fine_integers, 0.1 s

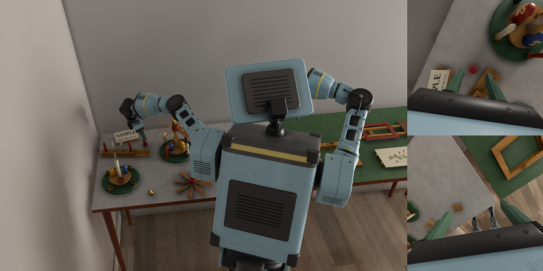R 449 1 316, 0 0 -100, 0 -100 0, 110. L 376 728 84, 16 -20 -97, -76 -65 0, 48. Base. Camera -1053 -118 1462, 72 25 -65, 31 -95 -3
44868,57,31582,-31413,-4,-15,11000,37584,72821,8435,27321,-12618,3511,4780,0,0,0

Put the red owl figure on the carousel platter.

44868,28,31586,-31414,-3,-10,11000,37651,72885,7113,27355,-12681,3567,4780,-23,-11,-3
